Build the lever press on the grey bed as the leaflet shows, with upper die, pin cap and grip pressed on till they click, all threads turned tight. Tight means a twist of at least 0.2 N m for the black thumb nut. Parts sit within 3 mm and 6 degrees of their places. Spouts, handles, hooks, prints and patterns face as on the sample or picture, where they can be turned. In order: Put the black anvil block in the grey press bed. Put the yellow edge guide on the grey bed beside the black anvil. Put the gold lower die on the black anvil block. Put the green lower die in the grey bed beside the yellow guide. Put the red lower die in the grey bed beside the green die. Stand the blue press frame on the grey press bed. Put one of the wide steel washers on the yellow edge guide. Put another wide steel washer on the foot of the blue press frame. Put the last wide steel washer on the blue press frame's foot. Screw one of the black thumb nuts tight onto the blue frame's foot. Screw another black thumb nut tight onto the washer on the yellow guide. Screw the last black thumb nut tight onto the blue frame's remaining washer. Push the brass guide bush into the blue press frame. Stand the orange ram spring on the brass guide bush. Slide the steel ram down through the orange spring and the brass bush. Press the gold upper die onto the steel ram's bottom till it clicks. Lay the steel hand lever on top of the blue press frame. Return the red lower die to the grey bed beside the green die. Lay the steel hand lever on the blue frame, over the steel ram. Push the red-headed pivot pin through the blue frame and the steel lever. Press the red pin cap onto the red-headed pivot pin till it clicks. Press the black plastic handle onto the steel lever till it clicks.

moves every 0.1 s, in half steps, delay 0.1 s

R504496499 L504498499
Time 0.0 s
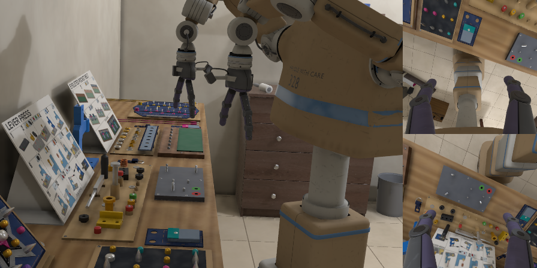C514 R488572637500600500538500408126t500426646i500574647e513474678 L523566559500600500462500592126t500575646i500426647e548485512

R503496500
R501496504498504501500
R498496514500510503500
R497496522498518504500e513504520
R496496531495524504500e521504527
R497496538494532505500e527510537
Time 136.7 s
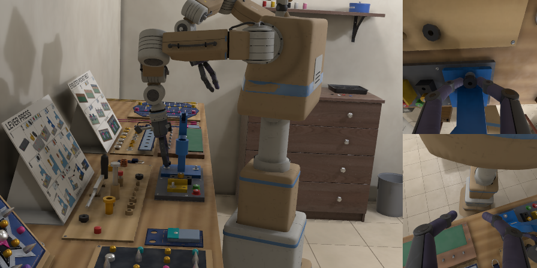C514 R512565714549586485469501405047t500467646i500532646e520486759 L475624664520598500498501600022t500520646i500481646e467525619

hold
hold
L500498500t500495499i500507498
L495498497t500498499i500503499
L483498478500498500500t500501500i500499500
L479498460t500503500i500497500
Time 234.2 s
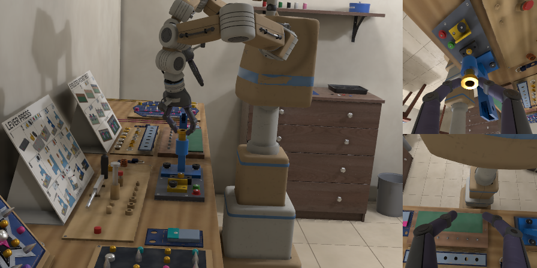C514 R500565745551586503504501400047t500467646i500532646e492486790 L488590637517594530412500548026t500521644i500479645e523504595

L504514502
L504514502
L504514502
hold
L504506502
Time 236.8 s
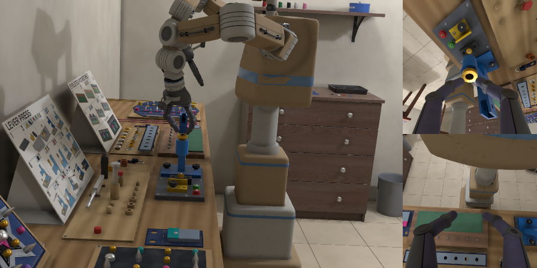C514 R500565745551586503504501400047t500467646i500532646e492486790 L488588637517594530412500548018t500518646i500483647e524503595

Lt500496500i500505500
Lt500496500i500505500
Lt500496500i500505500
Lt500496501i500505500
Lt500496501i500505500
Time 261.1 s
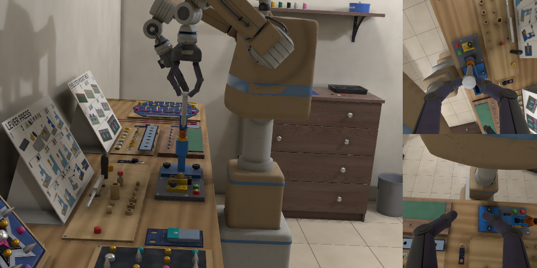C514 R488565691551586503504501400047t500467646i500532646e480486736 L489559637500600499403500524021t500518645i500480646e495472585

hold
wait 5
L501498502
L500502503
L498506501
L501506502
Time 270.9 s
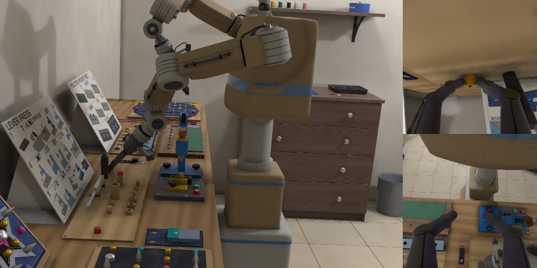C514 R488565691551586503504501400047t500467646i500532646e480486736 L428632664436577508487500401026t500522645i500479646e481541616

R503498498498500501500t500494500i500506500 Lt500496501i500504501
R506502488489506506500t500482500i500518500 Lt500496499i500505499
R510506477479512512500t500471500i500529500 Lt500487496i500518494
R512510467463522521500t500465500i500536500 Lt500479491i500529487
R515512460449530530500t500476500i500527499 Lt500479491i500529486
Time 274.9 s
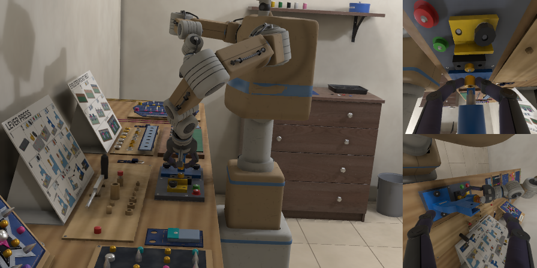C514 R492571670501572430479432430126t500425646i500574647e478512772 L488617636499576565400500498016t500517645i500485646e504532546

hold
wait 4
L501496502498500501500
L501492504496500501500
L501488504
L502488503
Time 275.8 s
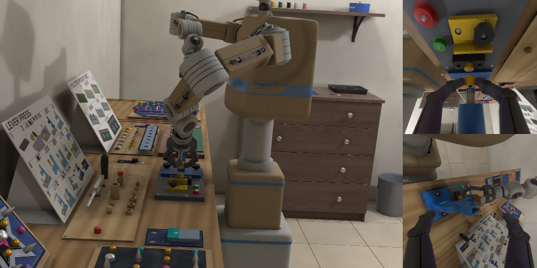C514 R491571670501572430479432430126t500425646i500574647e478512772 L488616636499577563400500498016t500517645i500485646e503531547

L503488500
L503486500
L501488502
L501490502
L501492502
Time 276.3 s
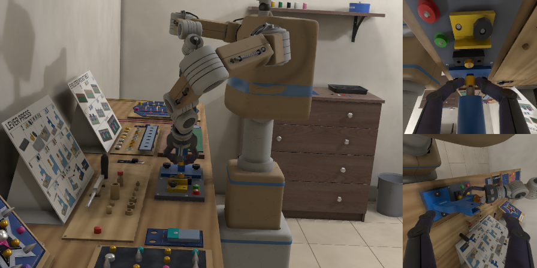C514 R492571670501572430479432430126t500425646i500574647e478512772 L488614636499577563400500498016t500517645i500485646e503530546

hold
Lt500490497i500513495
Lt500488495i500516493
Lt500486494i500519491
R500506503498500501500 L503496500t500483493i500524489
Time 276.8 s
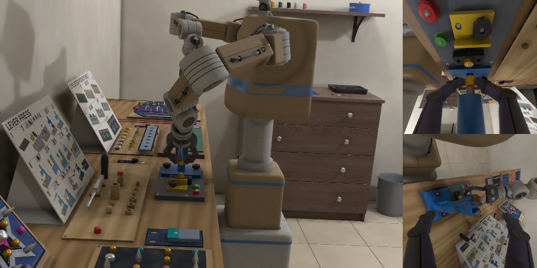C514 R492571670501572430479432430126t500425646i500574647e478512772 L488614636499577563400500498015t500516645i500485646e503530546

R493524508495500504500 Lt500481492i500526487
R492550516483500508500 Lt500481491i500528486
R498576527466500514500 Lt500483492i500524488
R512588529450502521500 Lt500490496i500516494
R532588521445508523500 Lt500493497i500512496
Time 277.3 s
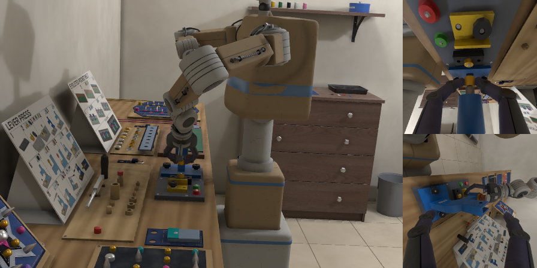C514 R491585673496555417486417446126t500426646i500574647e491538787 L488614636499577563400500498015t500516645i500484646e503530546

R543578497443518525500e640650542
R548564467443530525500e625644488
R541552442445540523500e614648438
R525540425450548521500e609640399
R508528417464546516500e591616380
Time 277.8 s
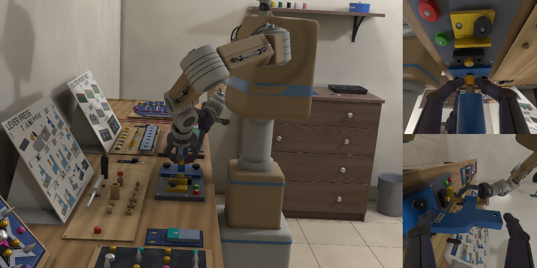C514 R499600664467509406497400492126t500426646i500574647e521575782 L488614636499578563400500498016t500517645i500484646e503530546

R491514418482536509500e558580386 Lt500491496i500513494
R484506434495522504500
R484500457
R491498479 Lt500488495i500516493
R497496492 Lt500486495i500519492
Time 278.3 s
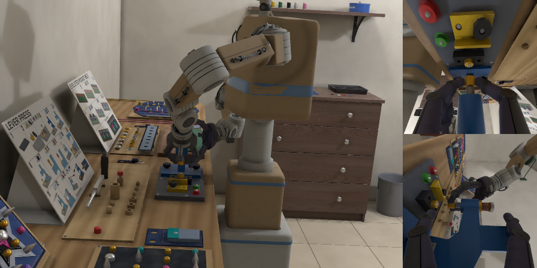C514 R496603650451500413500400499126t500426646i500574647e529586764 L488614636499577563400500498016t500517645i500484645e503530546

R499496498 Lt500484494i500522490
Lt500483492i500525488
Lt500481491i500528486
hold
Lt500480491i500529486
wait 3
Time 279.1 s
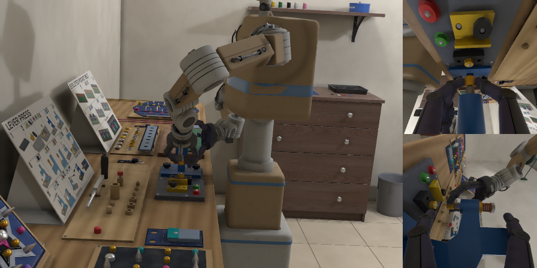C514 R496602649451500413500400499126t500426646i500574647e529587764 L488614636499577563400500498015t500516645i500485646e503530546

hold
R492496486497502500500
R481496469
R477496457
R477498457
R482498468
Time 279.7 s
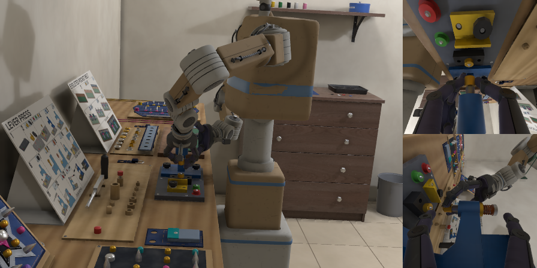C514 R491602643450499413500400501126t500426646i500574647e527588756 L488614636499577563400500498015t500516645i500485646e503530546

R490498480
R495496491
hold
hold
R502498503
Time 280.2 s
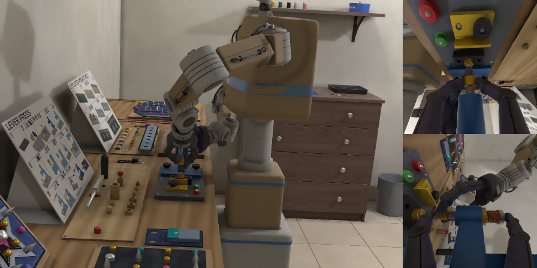C514 R489602638450500413500400501126t500426646i500574647e526588753 L488614636499577563400500498015t500516645i500485646e503530546

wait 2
Rt500512500i500488500
Rt500513500
Ri500489500
Rt500507504i500487505
Rt500524506i500461506
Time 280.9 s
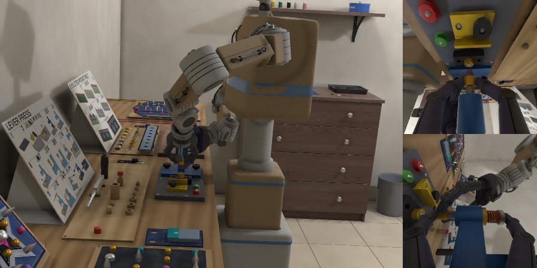C514 R489602638450500413500400500119t500432645i500568646e526588753 L488614636499577563400500498015t500516645i500485646e503530546

Rt500542503i500435498 Lt500483493i500526488
Rt500548500i500428492 Lt500486494i500522490
Rt500549498i500429489 Lt500487495i500520492
Ri500428489 Lt500492497i500512495
hold
Li500513495
Rt500548498
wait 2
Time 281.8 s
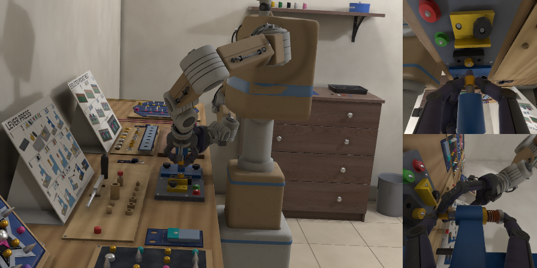C514 R489602639450500413500400500116t500434647i500566648e526588753 L488614636499577563400500498017t500517646i500484646e503530546

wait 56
Rt500535502i500448499 Lt500494498i500509497
Rt500510502i500485503 Lt500498499i500503499
Rt500499500i500501500 Lt500501500i500499500
Rt500497500i500503501 Lt500503500i500497500
Rt500495500i500503501 Lt500505500i500495500
R502498503t500493500i500504500 Lt500504500
Rt500494499i500503499
Rt500498500 Lt500501500i500498500
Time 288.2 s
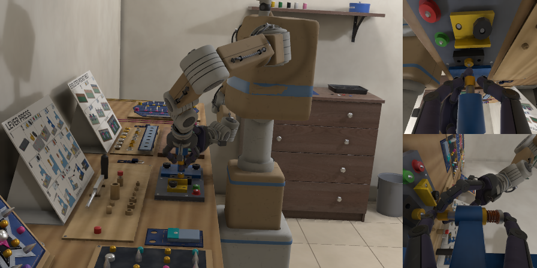C514 R489602639450500413500400500126t500426646i500572648e526588753 L488614636499577563400500498026t500522646i500479646e503530546

R504498505 L502494499t500501500
R512498519t500501500i500501499 L503486488
R520498532 L500478474
R527496545 L494480467497500500500
R532496556e510490551 L477488465493500501500
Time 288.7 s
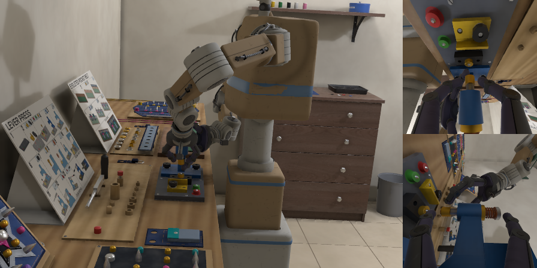C514 R492602644450500413500400500126t500425646i500573647e528588758 L488611631499578563400500498029t500523646i500478646e506527543

R536494581 L445502462484500500500
R530490603500502497500 L415512463476500499500i500499500
R516484617498502484500 L389510465466500499500e424464562
R492478616495500468500 L376504468456500499500
R458478602491500456500e475426594 L368500469452500500500
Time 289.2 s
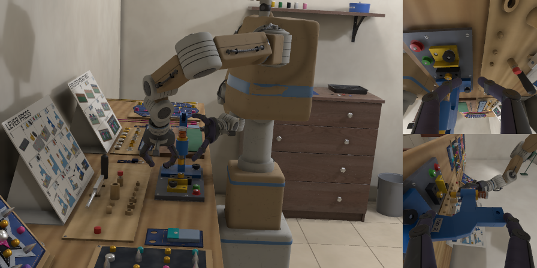C514 R498600666450504414492400500126t500425646i500574647e531582776 L469613622499588547400501498029t500523646i500477646e499522549

R429480579490502449500e458424569 L370498470452498500500
R403490546491506443500e440438540 L372504471453498502500
R387500515492508435500 L380514470456500502500
R380512480491510431500 L398522474463500501500
R386524449491512428500 L423528479473500501500e478558627
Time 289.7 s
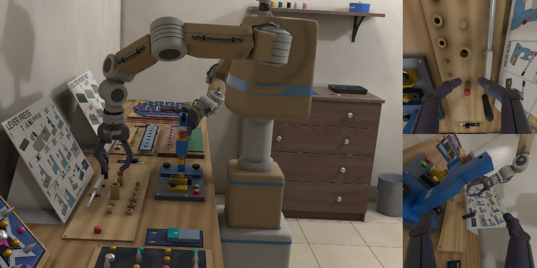C514 R472600678454524415440420510126t500425646i500574647e515565790 L434616612501600508400501497030t500523646i500477646e477517587

R404534423493514429500 L454526487484500502500e491560589
R427540410495514435500 L482520494491500502500e501542556
R457542409496514447500 L496512495e502524532
R479538422499512460500 Le502514519
R494528447500508477500 L506500498
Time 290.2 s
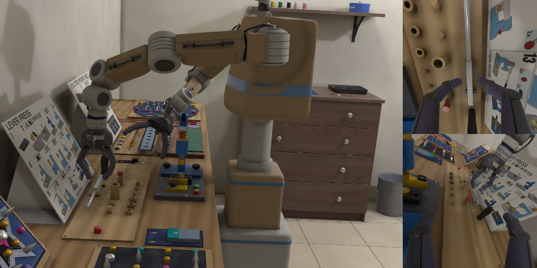C514 R455611658461542418411460522126t500425646i500574647e498568769 L427621611501600500400501497030t500523646i500477646e476526600

R500516467500504487500
R504508486
hold
L504498499
hold
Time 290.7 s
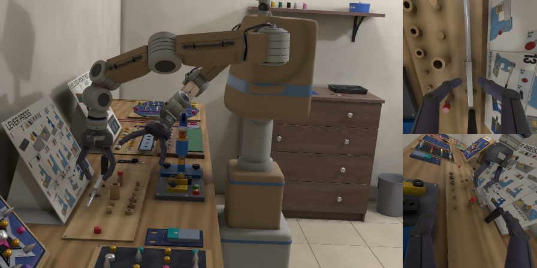C514 R455613654462544419409465523126t500425646i500574647e497569764 L427621610500600500400500497030t500523646i500477646e476526600

hold
hold
L506496501
L507496499
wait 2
L506496498
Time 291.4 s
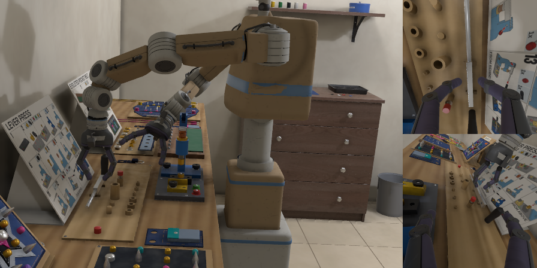C514 R455613654462544419409465523126t500425646i500574647e497569764 L427621610500600500400500497030t500523646i500477646e476526599

hold
hold
L506496501
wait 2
L504500499t500499500
L504514499t500498500i500503500
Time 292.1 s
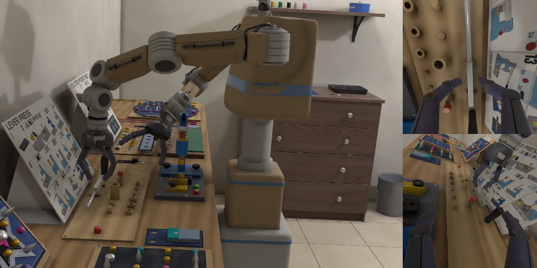C514 R455613654462544419409465523126t500425646i500574647e497569764 L427621610500600500400500497030t500523646i500477646e476526599

L504528499500500503500t500491497i500513496
L506532501t500497499i500504499
L506524501t500490497i500514496
L506512501t500503502i500495503
Lt500504502
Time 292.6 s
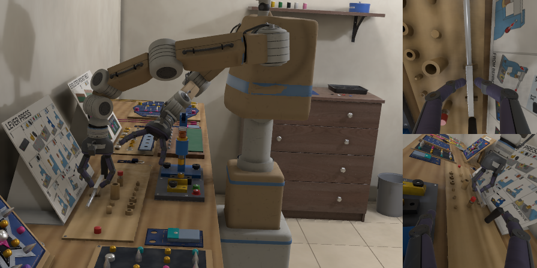C514 R455613654462544419409465523126t500425646i500574647e497569764 L427628610500600500400500497011t500515644i500487644e477531601

Li500492503
Li500496501
Lt500495500i500505500
Lt500495500
Lt500495500
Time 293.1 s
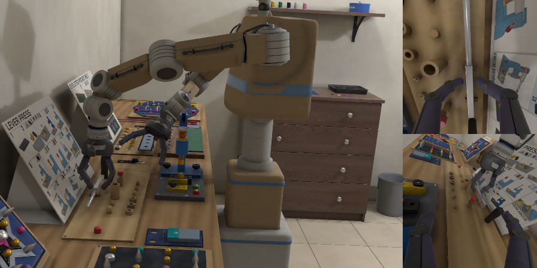C514 R455613654462544419409465523126t500425646i500574647e497569764 L427628610499600500400499497020t500518646i500482647e477531601

Lt500495500i500506500
Lt500495500i500506500
Lt500495500i500506500
Lt500493497i500511495
Lt500479488i500532481
Lt500467477i500546462
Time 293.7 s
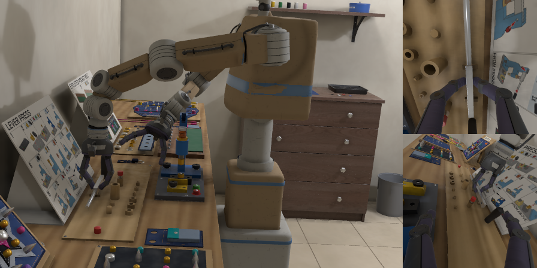C514 R455613654462544419409465523126t500425646i500574647e497569764 L427628610499600500400499497007t500512646i500488647e477531601

Lt500464474i500549457
L506492498i500550457
L507478499
L512458499t500466476
L528432501
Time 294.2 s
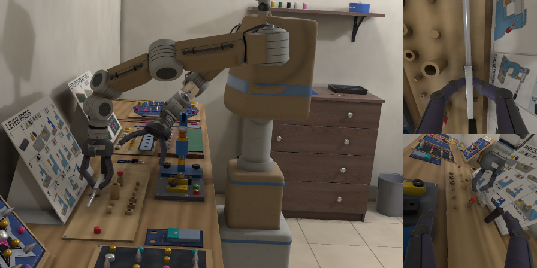C514 R455613654462544419409465523126t500425646i500574647e497569764 L427627610499600500400499497005t500510645i500489646e477530600

L550410502
L565398505
L576394509
L582402514
L586406519e523432461
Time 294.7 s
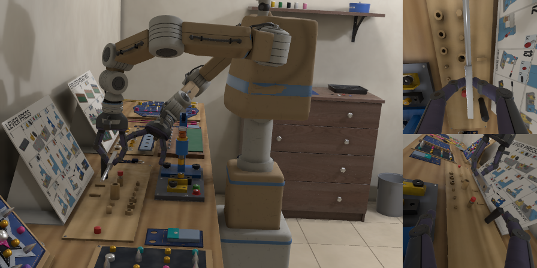C514 R455613653462544419409465523126t500425646i500574647e497569764 L441604611498600500400498497004t500510645i500489646e480509579

L593408521500502497500e525430473
L599416522e528424483
L603426524e527434489
L608436524e526442495
L613450528e524444501
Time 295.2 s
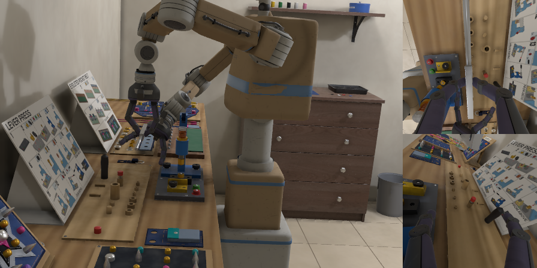C514 R455613653462544419409465523126t500425646i500574647e497569764 L464583617498600500400498498004t500510645i500489646e488492572

L612466529e517454512
L598484530e506472521
L575500530
L547506527
L524504524
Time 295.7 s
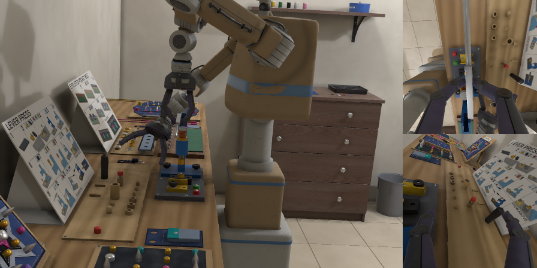C514 R455613653462544419409465523126t500425646i500574647e497569764 L487579624498600500400498498004t500510645i500489646e489485577

L510500515
L506498508
hold
hold
hold
hold
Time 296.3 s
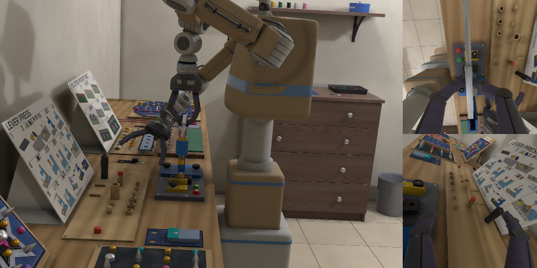C514 R455613653462544419409465523126t500425646i500574647e497569764 L489580627499600500400499498004t500510645i500489646e488485579

hold
L501496502
L500498503
hold
Lt500466477i500550456
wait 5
L501494504499500496500
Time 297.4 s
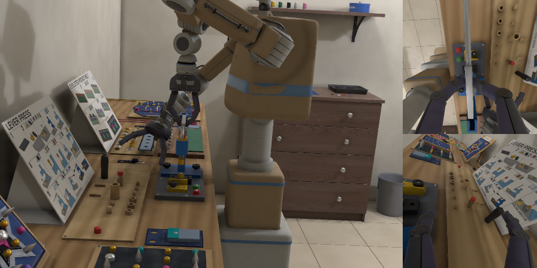C514 R455613654462544419409465523126t500425646i500574647e497569764 L489580627499600500400499498004t500510645i500489646e488485579

L499494508497500492500
L499496508495500491500
L499496508497500492500
hold
hold
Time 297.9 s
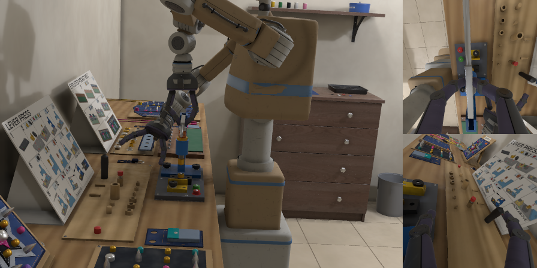C514 R455613654462544419409465523126t500425646i500574647e497569764 L488580628506600498400505498004t500510645i500489646e487486582

hold
hold
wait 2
L502498503500500497500
L502498506
L503500510500500497500
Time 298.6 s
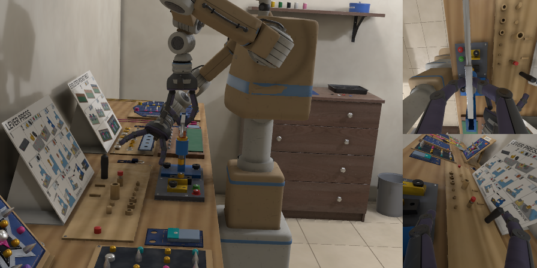C514 R455613654462544419409465523126t500425646i500574647e497569764 L488580629507600498400507498004t500510645i500489646e486486582

L503498510
L503498513
L501496512
L501498512
L503498510
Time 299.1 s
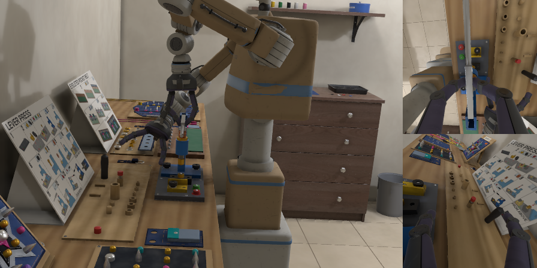C514 R455613654462544419409465523126t500425646i500574647e497569764 L488580632507600498400507498004t500510645i500489646e485487585

L504498512
L503496513
L501496512
L501498512
L501498512
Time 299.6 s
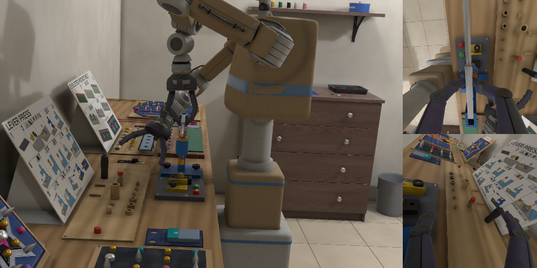C514 R455613654462544419409465523126t500425646i500574647e497569764 L488581634507600498400507498004t500510645i500489646e484487588

L501498512
L503498510
L504498512
L503496510
L502496509
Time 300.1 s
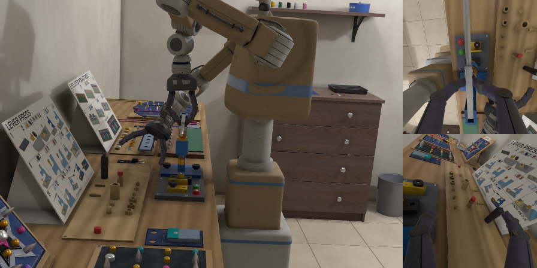C514 R455613654462544419409465523126t500425646i500574647e497569764 L488581638507600498400507498004t500510645i500489646e483488591

L502496506i500550455
hold
hold
R493500485499502493500t500506500i500494500 L503498500t500474484i500542469
R485502474499506486500t500512500i500488500 L503494500t500490496i500517493
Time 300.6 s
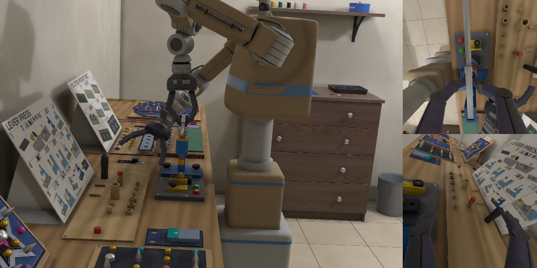C514 R455613653462544419409465523126t500426646i500573647e496569763 L488581639507600498400507498005t500510645i500489646e483488591

R484500470500506484500t500512500i500488500 L503480500t500501500i500499500
R490500477501504489500t500510500i500489500 L500464497t500503500i500497500
R496498488t500507500i500489500 L499456488497502502500t500504499i500496499
Rt500505500i500489500 L493460478495506504500t500509500i500491499
Rt500505500i500489500 L479478450491510507500i500492500e518476478
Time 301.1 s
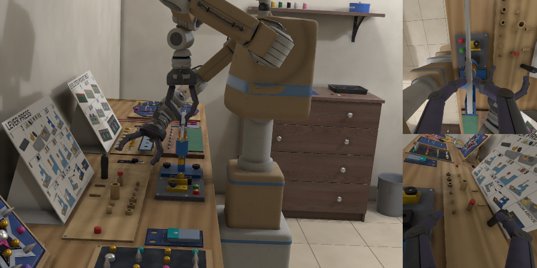C514 R451614648464548420407474527097t500442647i500555647e494569757 L487575637506600497400506499012t500514645i500485646e486483589

Rt500506500i500489500 L465500423487512510500t500506501e515488468
R502498499t500507500i500489500 L454520403483516514500e508500468
Rt500508500i500489500 L448534396477520516500e507498479
Rt500508500i500488500 L447540394474522518500e501504492
Rt500508500i500488500 L445544395472522519500e492518493
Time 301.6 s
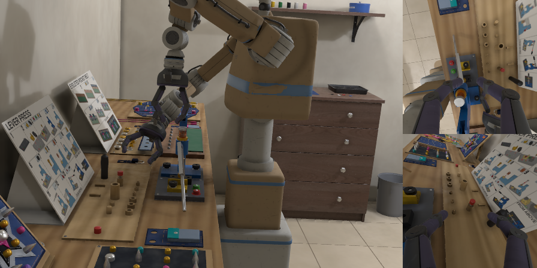C514 R451614648464548420407474527071t500452646i500539647e494569757 L476579615495598483401497512026t500521646i500478646e489481582

Rt500508500i500488500 L448548396469524519500e482532494
Rt500508500i500487500 L447554394468526518500e477546500
Rt500511500i500494500 L448556398465524517500
Rt500512500i500494500 L449556400465524517500
Rt500513500 L450560397464524516500
